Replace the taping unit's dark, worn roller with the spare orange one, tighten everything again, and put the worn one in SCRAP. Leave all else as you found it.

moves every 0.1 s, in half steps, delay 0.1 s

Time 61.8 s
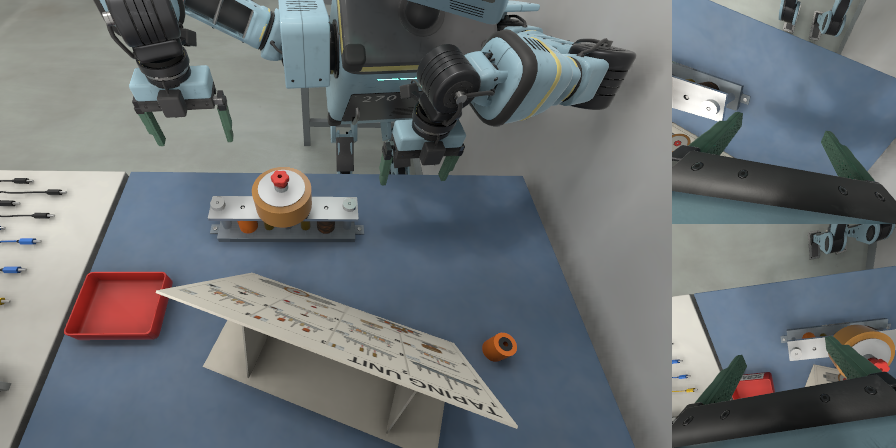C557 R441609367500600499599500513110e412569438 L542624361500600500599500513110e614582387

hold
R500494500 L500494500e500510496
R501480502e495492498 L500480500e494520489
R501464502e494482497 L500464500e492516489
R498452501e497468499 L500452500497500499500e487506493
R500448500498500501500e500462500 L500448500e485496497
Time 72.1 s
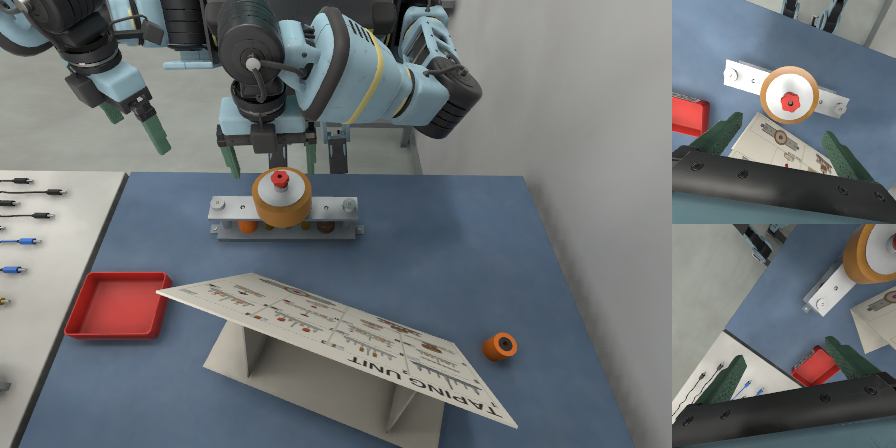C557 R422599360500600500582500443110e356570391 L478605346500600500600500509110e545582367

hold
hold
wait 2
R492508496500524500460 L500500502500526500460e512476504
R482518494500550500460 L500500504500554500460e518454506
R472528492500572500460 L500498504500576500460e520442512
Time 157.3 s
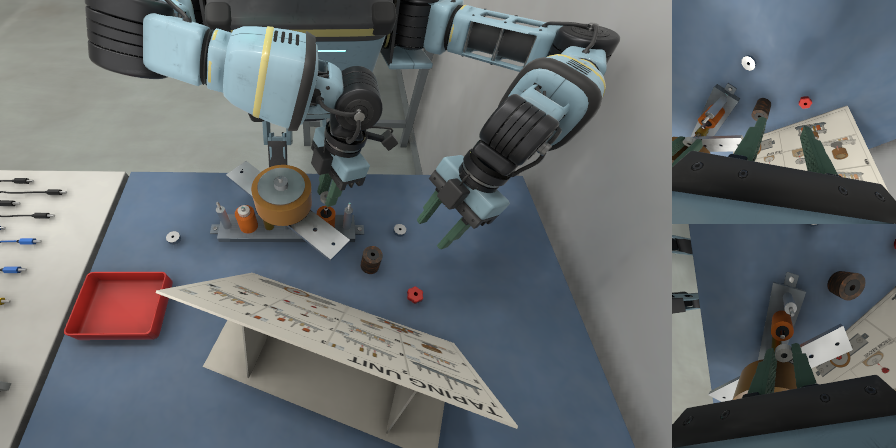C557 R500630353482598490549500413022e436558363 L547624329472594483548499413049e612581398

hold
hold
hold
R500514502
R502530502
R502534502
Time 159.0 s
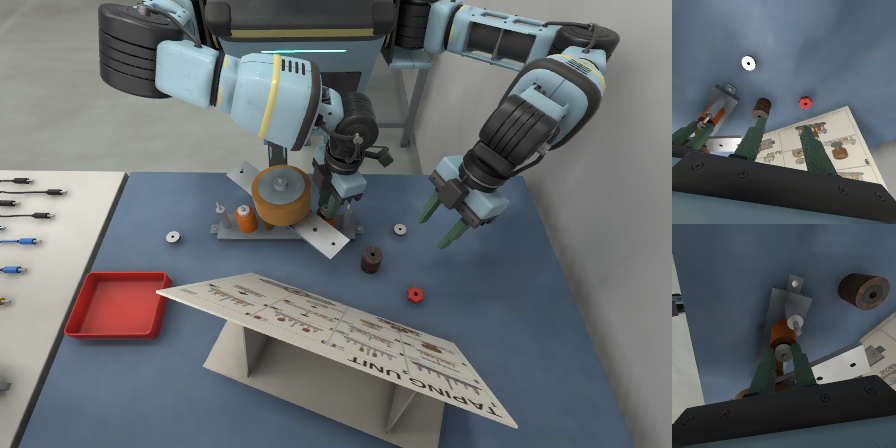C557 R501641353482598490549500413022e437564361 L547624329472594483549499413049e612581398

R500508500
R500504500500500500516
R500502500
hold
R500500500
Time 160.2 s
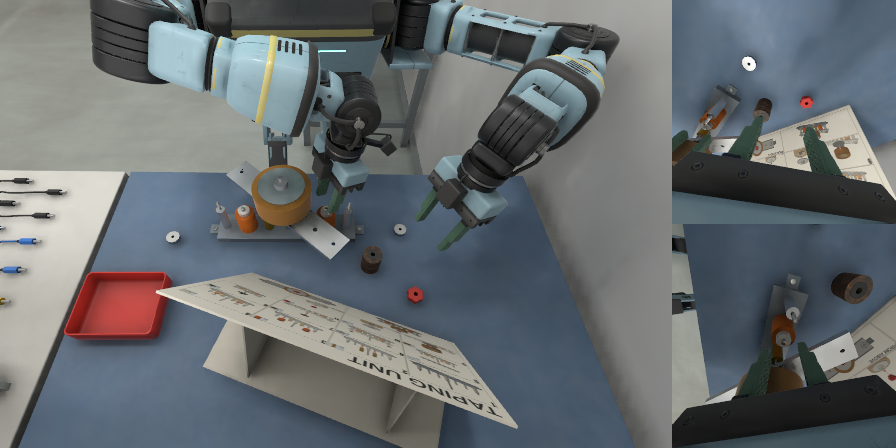C557 R501631353482598490549500413038e436559363 L545624330472595485545499411064e610581397

R484404510502476498532e468456518 L412510514504560486500e436488440
R466430526504446496500e442466512 L400508516504568482500e420484434
R450462540508416494500 L398508516502570480500e410488434
R438496544510402494500 L396510514498572480500e404490440
R434518542512396496500 L398510512496570482500e400488448
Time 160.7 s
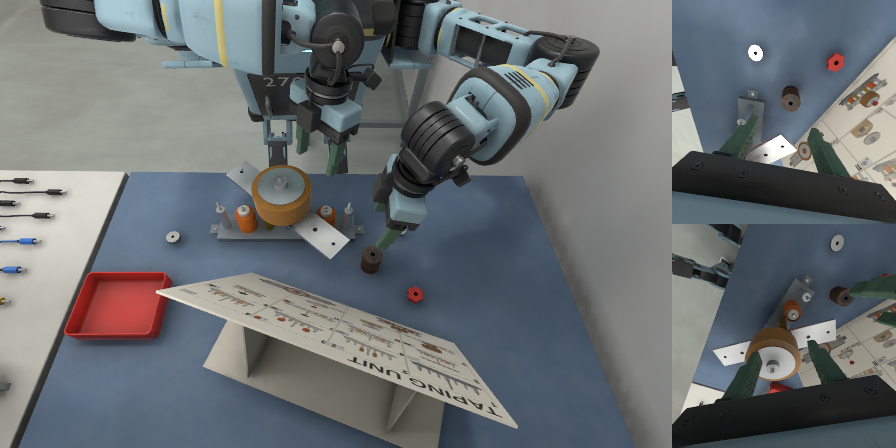C557 R494609359490599487579500439071e422550366 L522627334483599501490500400070e592578381

R430526534512396498500 L408512510494564484500
R428526524512396500500 L418514508492556486500
R424528514512398504500 L440518506494540490500
R422534506512402506500e420558504 L464518502496524494500
R434550502510416506500e436554506 L486514500498512498500
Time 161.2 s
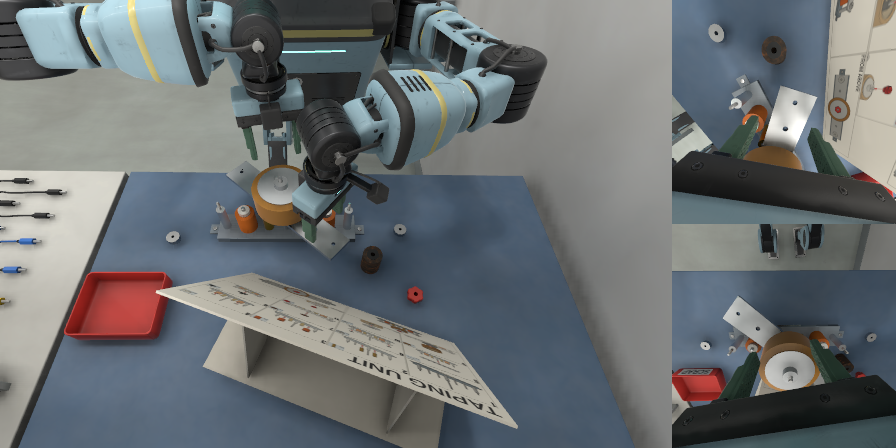C557 R474615367502600494594500533070e396564364 L498631337499600501439500421070e568577371

R450564502506436506500e456548504
R470562502504462504500 L500502500
R488550500502484502500
R496530500
R500512500
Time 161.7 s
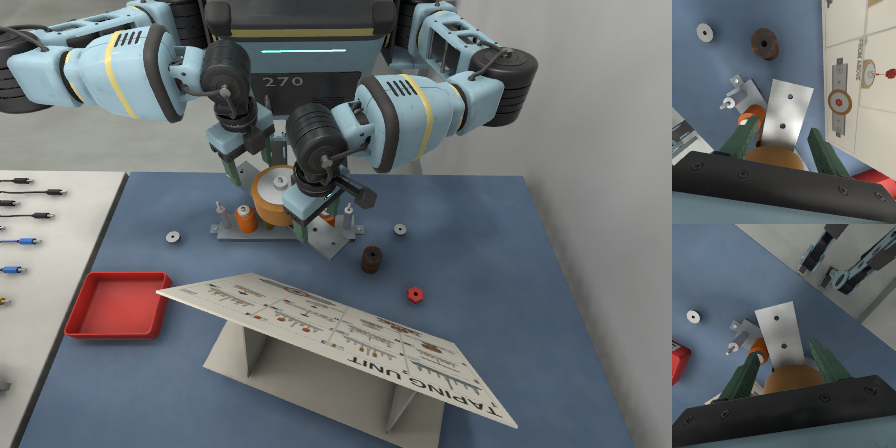C557 R462630367500600500566500575070e385576364 L496632337500600500434500424070e566578370

R500502500500500500500
hold
R500500500
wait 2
R500516500 L502516502
R498532500 L502532502
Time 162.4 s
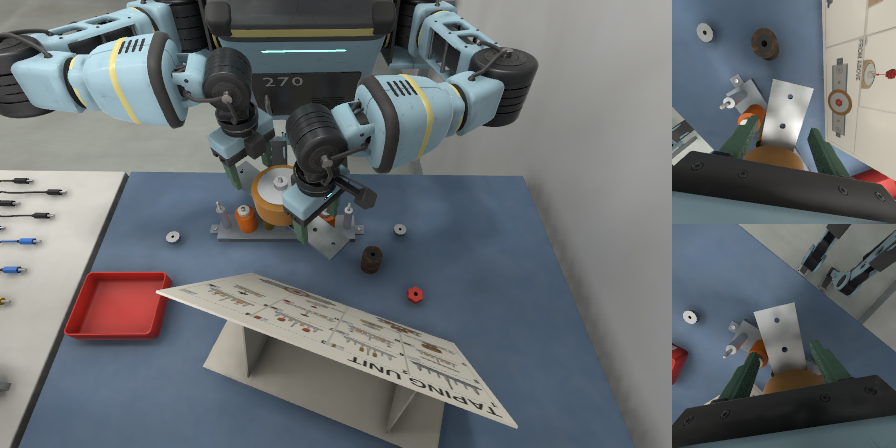C557 R462632367500600500566500576070e385577364 L496632337500600500435500424070e566578370

R500536498 L502536500
R500530498 L500530500
R500518500 L500518500
hold
hold
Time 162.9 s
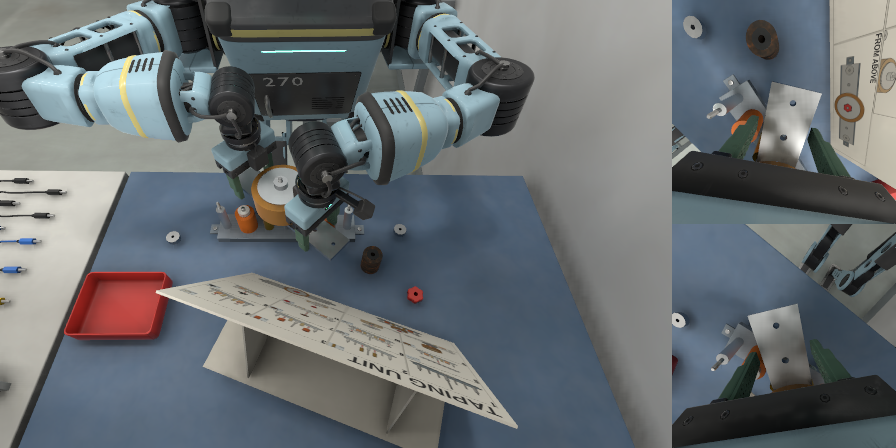C557 R462639367500600500566500575070e385582364 L496640337500600500435500424070e567582369

R500500502500500500460 L500500500500500500460
R500500500500500500460 L500500500500500500460
R500500500500500500460 L500500500500500500460
R500500500500500500490 L500500500500500500490
R500500500500500500490 L500500500500500500490
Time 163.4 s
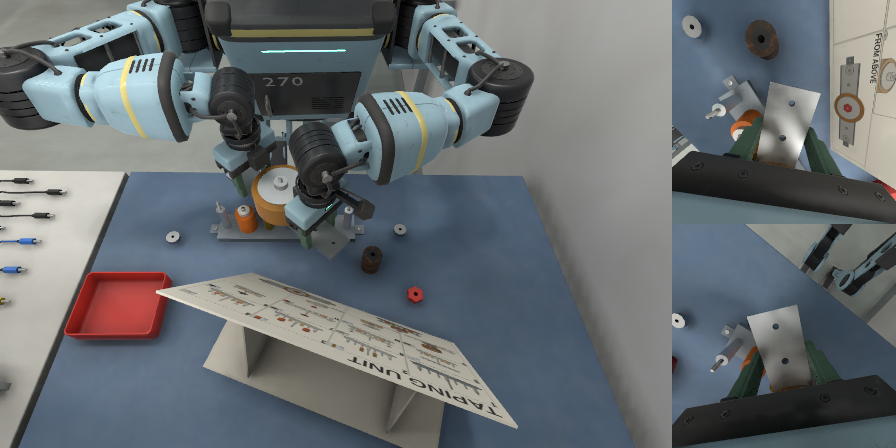C557 R462639367500600500566500576056e385582363 L496640337500600500435500424056e567582369

R500500500500500500490 L500500500500500500490
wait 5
R500488500 L500488500
R500476498500498500500 L502476502500498500500e500482502
R496470494500490500500e496482506 L506470508500490500500e508474506
R490474488500480500500 L510474516500480500500
R486482478500468500500 L514480522498468500500
R484492470500458500500 L516492530500460500500
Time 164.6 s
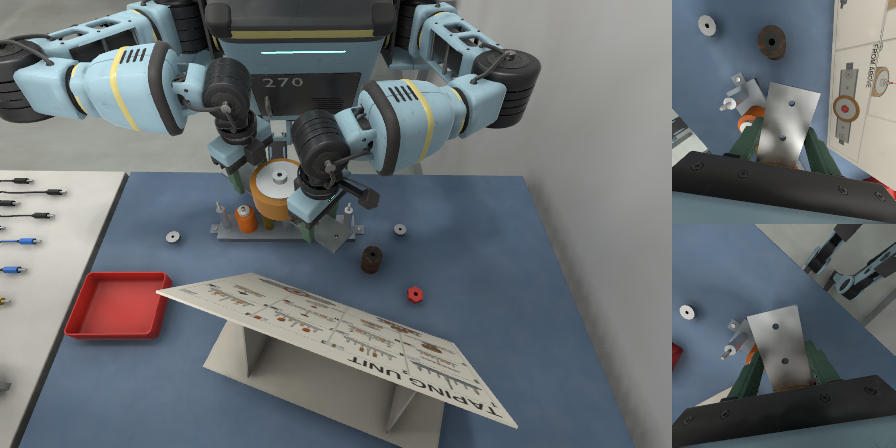C557 R461634365500600500559500581056e384579365 L497635338500600500441500419056e568578370

R486498468500456500500 L514496534500456500500
R488498466500456500500 L512498536500456500500
R490498464500456500500 L508498536500456502500
R494498464500456500500e498502500 L506498536500458502500e516488508
R498500470500464500500 L504498530500464502500e514488508
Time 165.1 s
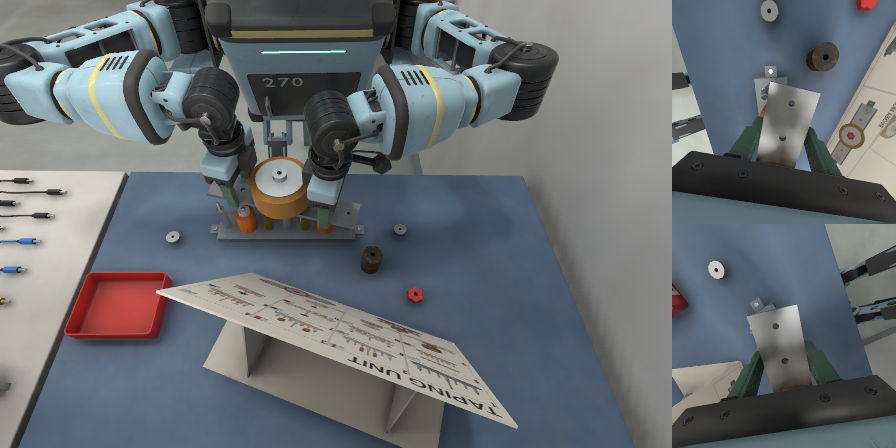C557 R457634356500600500520500598056e381582366 L501634347500600500480500402056e574577373

R500500478500474500500 L502500524500474502500e510492506
R500502488502486500500 L500502514500488502500
R500502496
R500504500 L500502500498502500500
R498508500 L500506500
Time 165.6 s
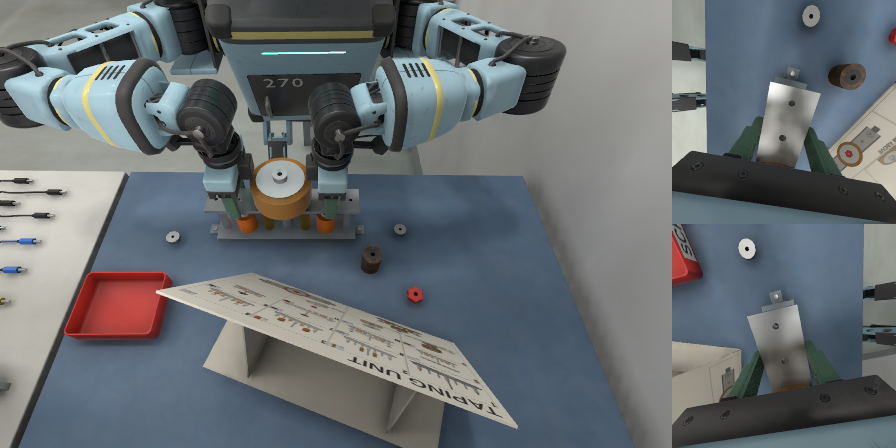C557 R457634351500600500498500600056e381583365 L502635353500600501502501400056e576575374

R498508500 L500508502
R498506500 L500506502
hold
R500500500 L500500500
L500498500
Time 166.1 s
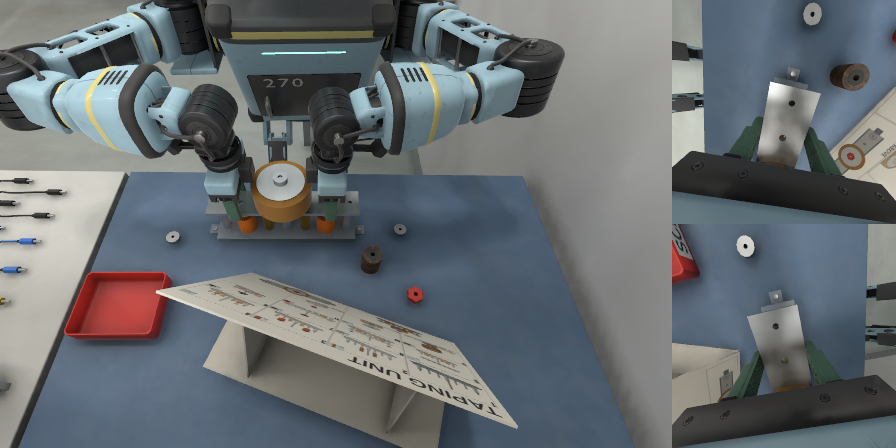C557 R457636351500600500497500600056e381584365 L502637353500600500502500400056e576576374

hold
L500498502
R498506500 L500506502
R498516500 L500516500
R498520500 L500520500
R500518500 L500516500
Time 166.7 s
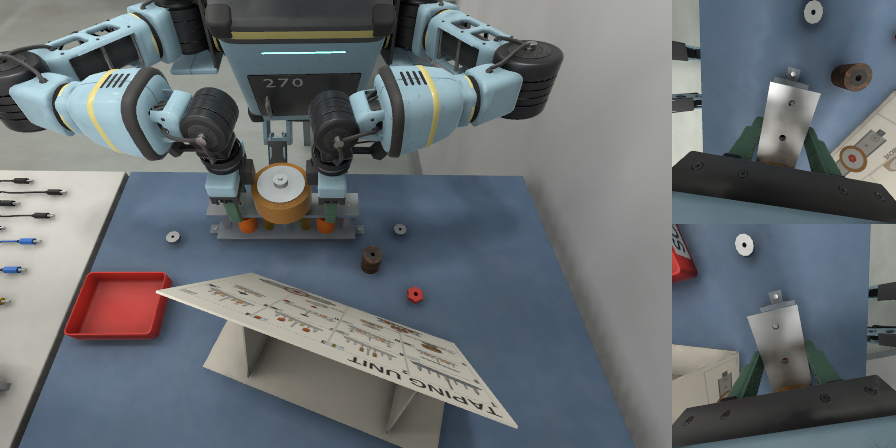C557 R457638351500600500498500600056e381585365 L502639353500600500502500400056e576577373

R500510502 L500508502
R498504502500500500514 L500504502498500500514
hold
R500502500 L500500500500502500500
hold
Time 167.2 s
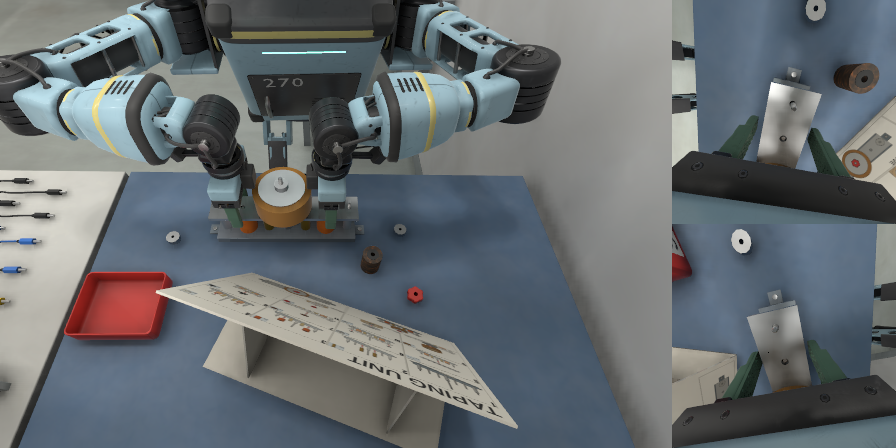C557 R456641351500600499497501600070e381586365 L502642353500600500503500400070e576578373

hold
hold
R500486500 L500486500
R496470500 L502470500500498500500
R486450498500492500500e490470510 L512448504500486500500
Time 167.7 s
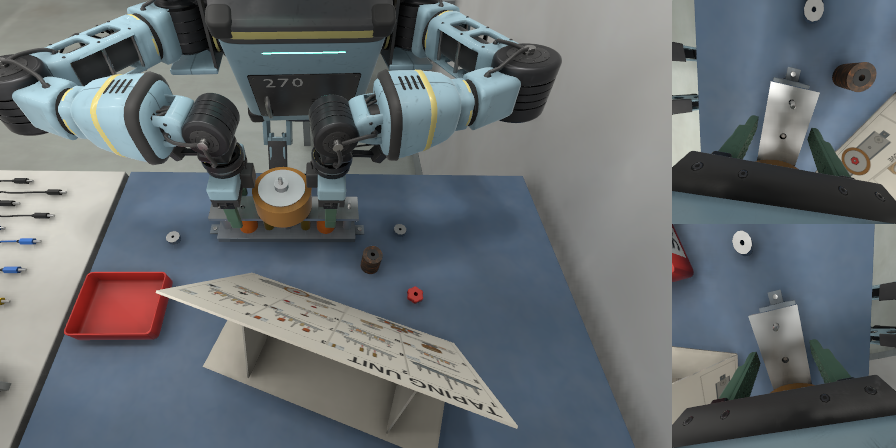C557 R456639351500600500498500600070e381586365 L502640353500600500502500400070e576578373

R470440492500482500484 L526436510500470500484
R440460486502464500500 L550462520500442500500
R412492482502448500500 L574502526500416500500e570486540
R402516478500442500500 L584524520500404500500e578496546
R402530480500440500500 L588532510502400500500e572506546
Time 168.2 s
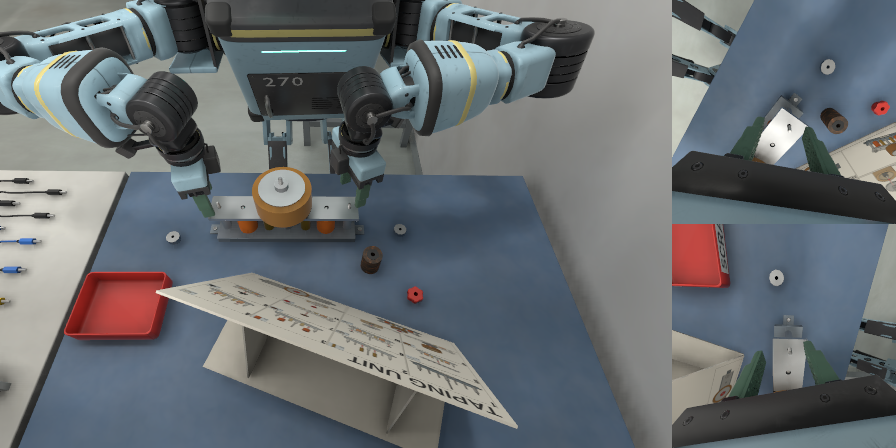C557 R441630348500600500467500594054e371583372 L515632357500600499552499414054e587571380

R412542482500446500500 L588538496502400500500
R426550482500454502500 L586540484500402500500
R444556486500464502500 L578548478500412500500
R462558492500476500500 L564556476500426500500e532524524
R478552496500486500500 L540554484500454500500
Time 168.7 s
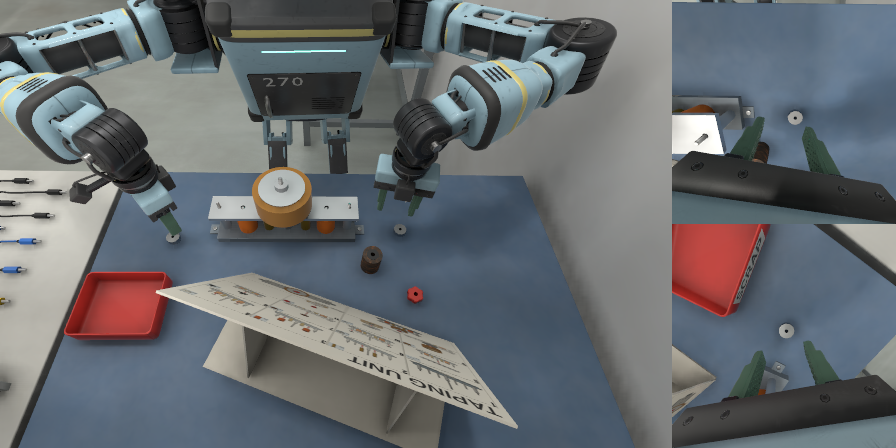C557 R420644343500600500430500571054e357591385 L538644354500600500599500487054e604576391

R490540498 L518542494500480498500
R498524500 L506526498500494498500
R500508500 L500510498500498500500
hold
hold
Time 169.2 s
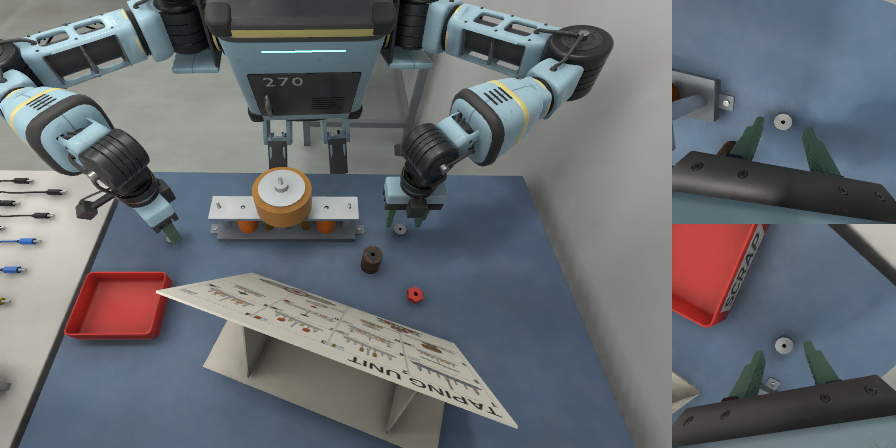C557 R418651343500600500427500569054e355594387 L542652352500600500600500503054e606580392

hold
R500516500500500500488 L498516500500500500488
R500534500e502506498 L498534498
R500538500e502506498 L498540498
R500532500 L500536498
R500520502 L500522500
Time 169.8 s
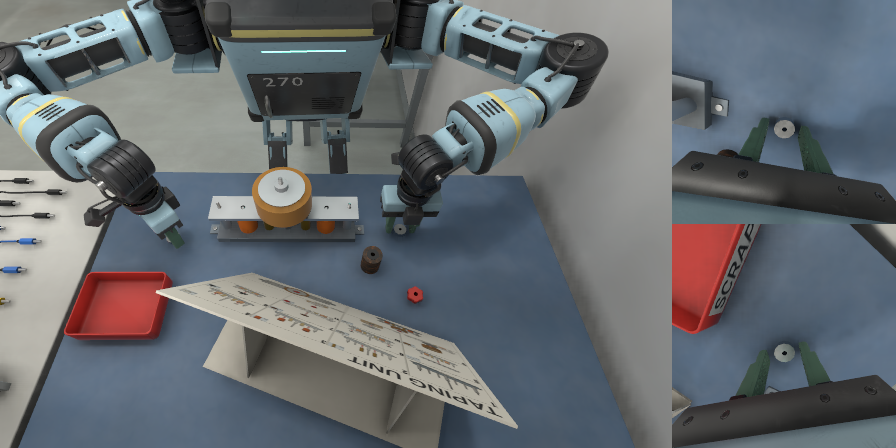C557 R418657343500600500427500569042e355595387 L541659352500600500600500503042e606583391

hold
hold
R500500500500500500460 L500500500500502500460
R500500500500500500460 L500500500500500500460
R500500500500500500468 L500500500500500500460
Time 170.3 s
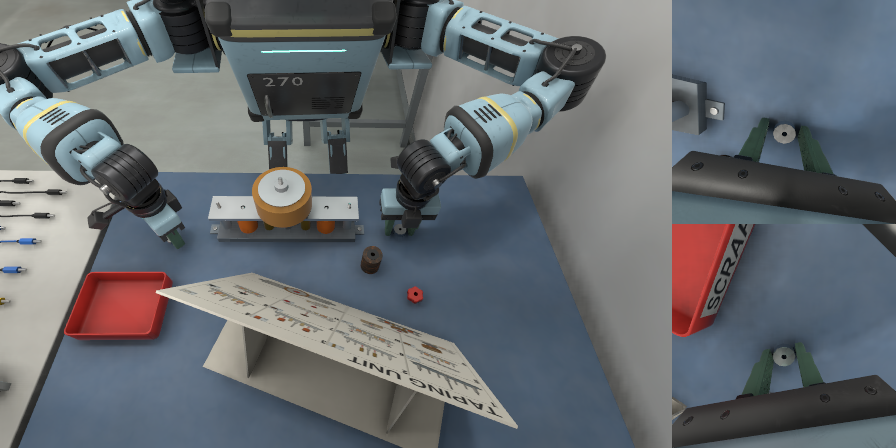C557 R419659343500600500427500569026e356596387 L541660352500600500600500503035e605585391

L500500500500500500472
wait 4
R500494500 L500494500
R502486500500498500500 L498484500500498500500
R506460500500490500500 L492458500500490500500
R512436504500476500500 L484432500500476500500e494464498
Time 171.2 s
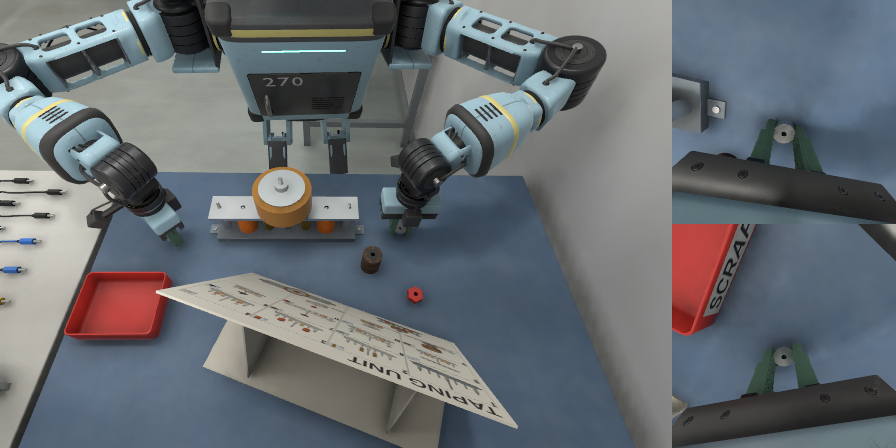C557 R419658343500600500427500568025e355596387 L541659352500600500600500504025e605584391

R528422510500450500500 L464416500500448500500
R542422514500422500500 L444414502500422500500e462444480
R548436516502410500500e526474472 L434424502500406500500e452444476
R550448516502406500500e528476470 L432436502500400500500e448454474
R552454516500404500500e532480470 L430444500500398500500e446456476
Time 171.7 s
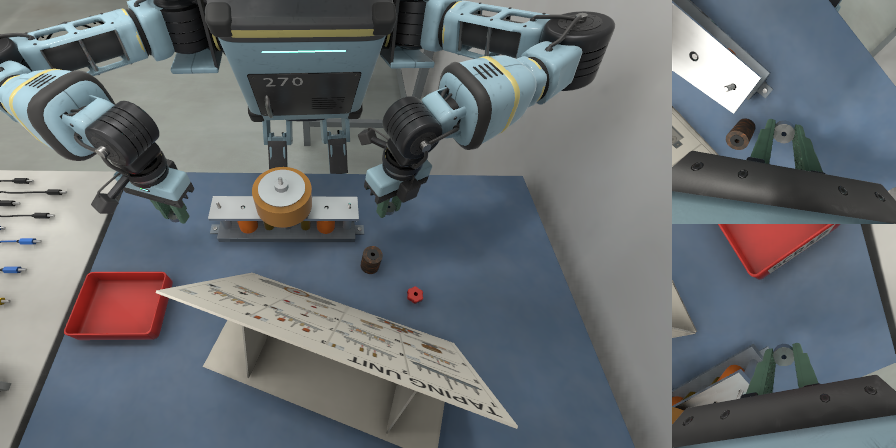C557 R427639346500600500402500519025e359589382 L530638352500600500582500557025e598571387

R552458516502402500500e534482468 L430450500500398502500e442452480
R552460516502402500500e538480468 L442466502500416502500
R552464516500404498500 L460486502500442500500
R542478514500422498500 L480498500500468500500
R530494510502446500500
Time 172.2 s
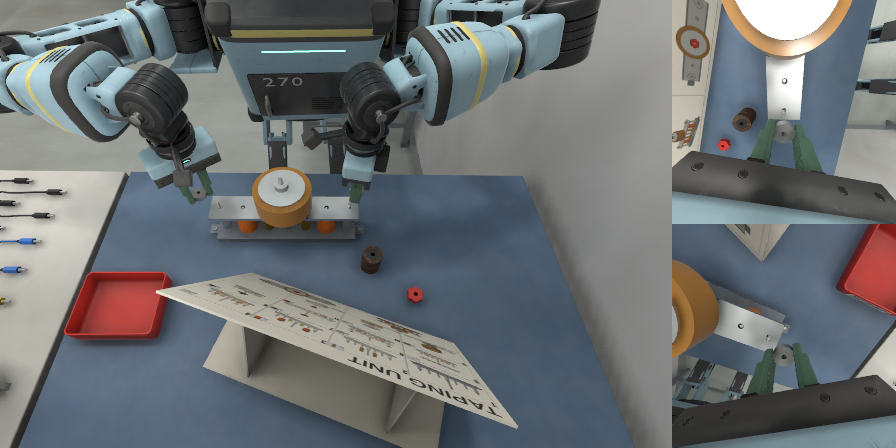C557 R441627351500600500426500433025e369584374 L513627353500600500514500599025e584561382

R516502504500472500500 L500502500
R504504500500492500500
hold
hold
hold
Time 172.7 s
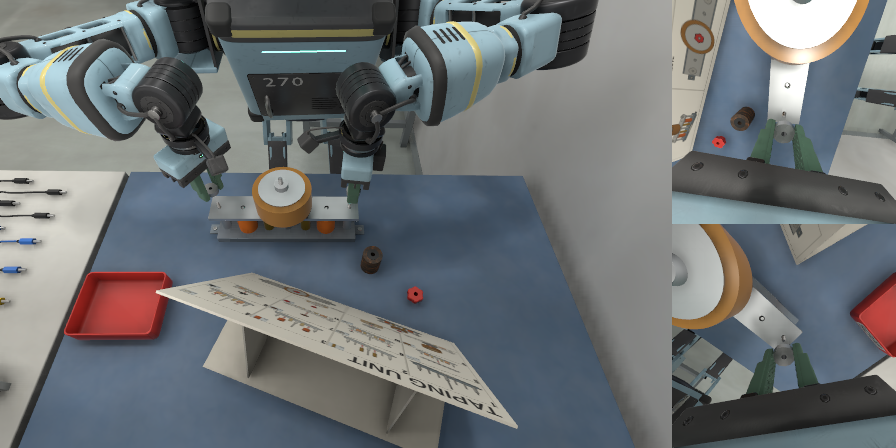C557 R445627352500600500446500416025e372584371 L513627353500600500510500600025e584561382

R502514500 L496516498
R504528498 L492530498
R504530496 L494532500
R502526498 L498528500
R500520500 L500522500
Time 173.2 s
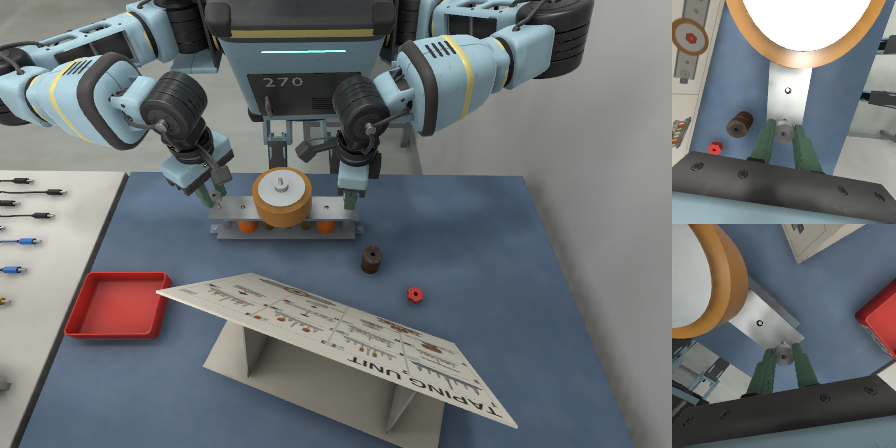C557 R446632351500600500445500416025e372587371 L512633352500600500510500600025e583563380

R500514500 L500514500
R500508502 L500508500
Re496494502
hold
hold
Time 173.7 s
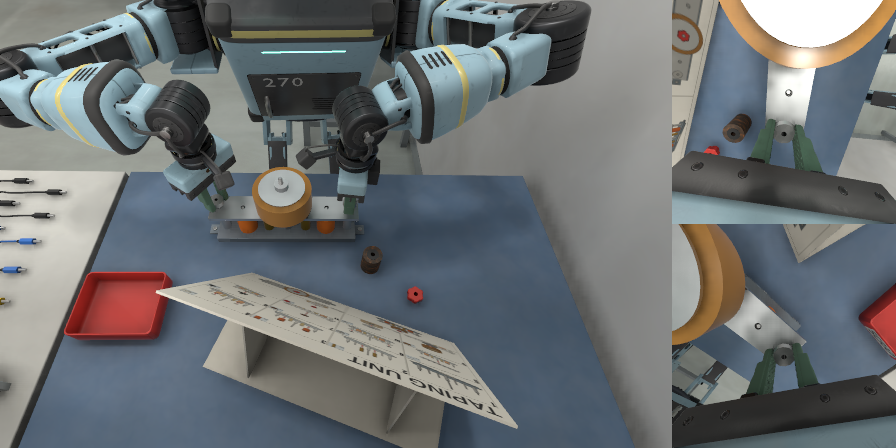C557 R446635351500600500445500416025e372588371 L512636352500600500510500600025e582565380

hold
hold
R498508500 L500508502
R498516502500508500500 L500516502500508500500
R500512502500548500500 L500512500500548500500e500510496
R498506502500590500500 L500504500500592500500e502514496
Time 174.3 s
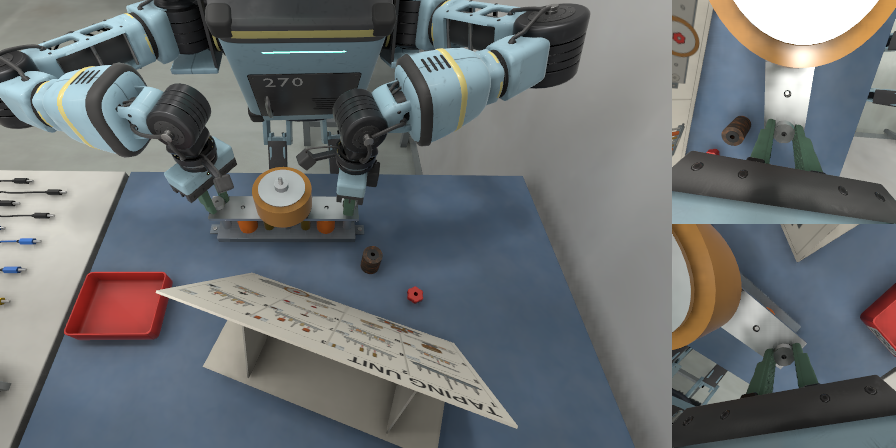C557 R446636351500600499439500421025e372588371 L512638353500600500517500598025e583566379

R498506502500610500500 L500504500500612500500
R498506502500614500500 L500504500500614500500e506520496
R498506502500614500500 L500504500500614500500
R498504502500614500500e500492500 L500504500500616500500e504516496
R498504502502616500500 L500504500500616500500
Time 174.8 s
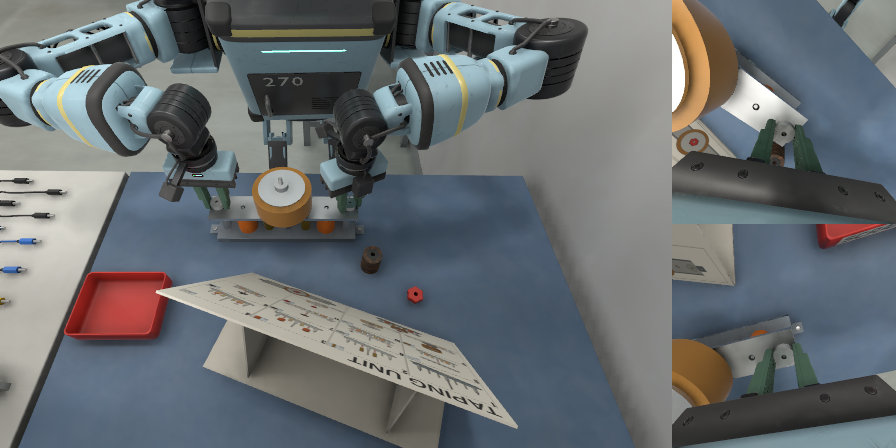C557 R446637351500600499401500512025e372587371 L512638353500600500594500534025e584571378

R498504502500616500500 L500504500500616500500
R498504502500614500500e500494500 L500504500500616500500e502514496
R498504502500614500500 L500504500500616500500
R498504502500616500500 L500504500500616500500
R498504502500616500500e498492502 L500502500500616500500e502512498
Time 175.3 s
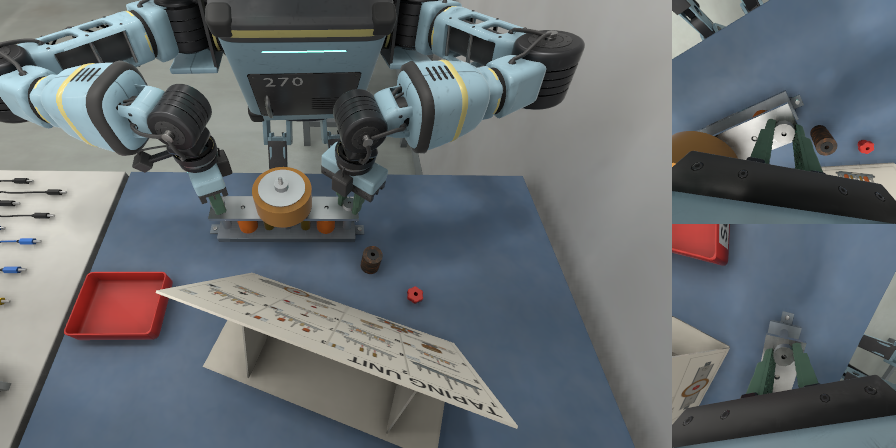C557 R446637351500600500464500593025e372586371 L512638353500600500573500432025e585575378

R498504502500614500500 L500502500500616500500
R498504502500614500500 L500502500500614500500
R498504502500614500500e498494502 L500502500500614500500e500512498
R498504502500616500500 L500502500500616500500
R498502502500616500500 L500502500500614500500e504508500
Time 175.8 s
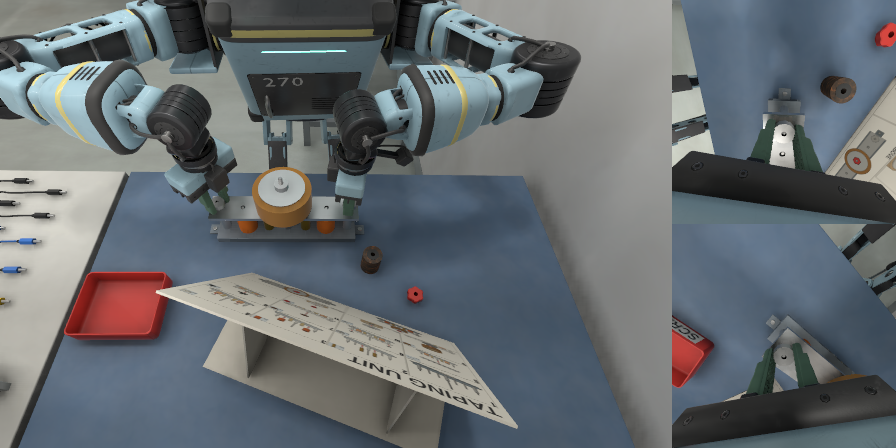C557 R446637351500600500566500576025e372584371 L512638353500600500473500404025e585578377

R498502502500614500500 L500502500500614500500
R498502502500614502500e502490500 L500502500500614500500
R498502502500616502500 L500502500500614500500
R498502502500616500500 L500502500500614500500e504510500
R498502502500614502500 L500502500500614500500
